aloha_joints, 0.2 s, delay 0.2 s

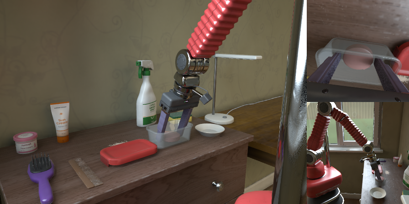R joints -41 19 120 4 20 -8, 439 367 28, 25 25 -93, -70 71 0, 82. Camera -411 302 349, 96 14 -23, 14 -99 -1
[-0.708, 0.333, 2.099, 0.074, 0.348, -0.136, 0.64]

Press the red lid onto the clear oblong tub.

[-0.707, 0.267, 2.080, 0.064, 0.433, -0.130, 0.64]
